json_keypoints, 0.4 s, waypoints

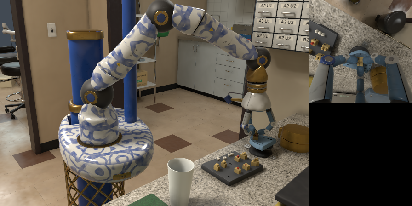R 307 479 62, 6 6 -100, -26 96 4, 15, tips 0 -16 132, 13 7 133, -14 8 133. Base. Camera 995 -148 463, -88 34 -32, 35 94 1
{"arm": {"points": [300.1, 471.7, 181.7, 311.4, 461.9, 61.3, 302.0, 495.9, 62.8], "thumb": [0.0, -16.0, 132.3], "index": [12.8, 7.2, 132.6], "middle": [-14.2, 7.9, 132.9]}, "base": [0.0, 0.0, 0.000]}

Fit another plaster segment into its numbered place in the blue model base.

{"arm": {"points": [300.1, 471.9, 175.8, 309.5, 469.3, 55.7, 304.1, 488.9, 56.6], "thumb": [0.0, -14.6, 131.5], "index": [10.4, 6.2, 131.3], "middle": [-11.0, 6.1, 130.8]}}
